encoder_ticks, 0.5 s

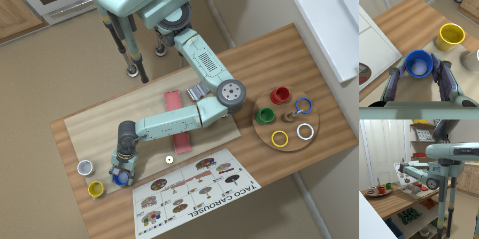R joints -1 103 90 116 115 64 -67, 542 -509 48, 34 -56 -76, -85 -52 0, 55. Torso joints 620. Base. Camera 646 -304 1120, -13 11 -99, 62 78 0
2040,3220,3067,3366,3357,2781,1290,55,620,0,0,2048

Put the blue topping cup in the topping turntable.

2022,3263,2999,3334,3268,2808,1344,47,620,0,0,2048
